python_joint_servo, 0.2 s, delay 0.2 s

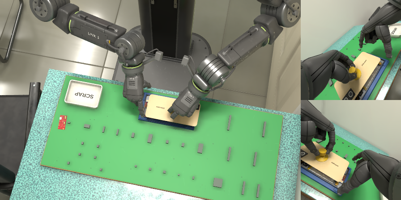R joints 26 21 -69 112 -1 -75 79, 409 41 78, 2 28 -96, 100 1 2, 59, tips 13 -9 104, 13 89 103, 5 36 59, -8 34 51, -18 33 47. L joints 1 37 -25 119 36 -60 19, 414 137 85, -8 -23 -97, -92 38 -1, 12, tips 11 -27 104, 19 -52 105, 4 -52 105, -9 -36 47, -18 -35 43. Torso joints 899. Base. Camera 871 203 1462, -32 -10 -94, -22 98 -3
right.servo_j([0.447, 0.366, -1.202, 1.947, -0.018, -1.306, 1.382])
right.gripper.move(0.059)
right.move_thumb(0.013, -0.009, 0.104)
right.move_index(0.013, 0.089, 0.103)
right.move_middle(0.005, 0.036, 0.059)
right.move_ring(-0.008, 0.034, 0.051)
right.move_little(-0.018, 0.033, 0.047)
left.servo_j([0.010, 0.651, -0.442, 2.079, 0.629, -1.045, 0.327])
left.gripper.move(0.012)
left.move_thumb(0.011, -0.027, 0.104)
left.move_index(0.019, -0.052, 0.105)
left.move_middle(0.004, -0.052, 0.105)
left.move_ring(-0.009, -0.036, 0.047)
left.move_little(-0.018, -0.035, 0.043)
torso.move(0.899)
base.move(0.000, 0.000, 0.000)

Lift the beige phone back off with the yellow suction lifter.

right.servo_j([0.863, 0.396, -1.596, 1.946, 0.212, -1.412, 1.679])
right.gripper.move(0.060)
right.move_thumb(0.013, -0.010, 0.103)
right.move_index(0.013, 0.089, 0.104)
right.move_middle(0.005, 0.037, 0.062)
right.move_ring(-0.008, 0.034, 0.055)
right.move_little(-0.018, 0.033, 0.049)
left.servo_j([-0.003, 0.749, -0.330, 2.009, 0.758, -0.988, 0.302])
left.gripper.move(0.000)
left.move_thumb(0.015, -0.049, 0.095)
left.move_index(0.018, -0.039, 0.101)
left.move_middle(0.004, -0.041, 0.100)
left.move_ring(-0.009, -0.035, 0.047)
